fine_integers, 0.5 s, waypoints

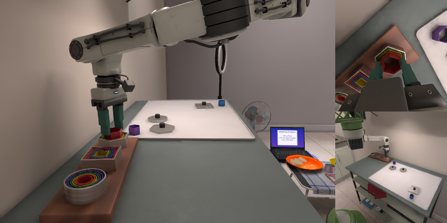R 801 236 77, 0 0 -100, -23 -97 0, 46. Base. Camera 446 818 289, 29 -92 -25, -96 -29 -3
80094,23577,7666,31201,-3597,19,4587,0,0,0

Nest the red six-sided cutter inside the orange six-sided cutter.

80094,23577,6666,31204,-3592,16,6087,-28,-25,4
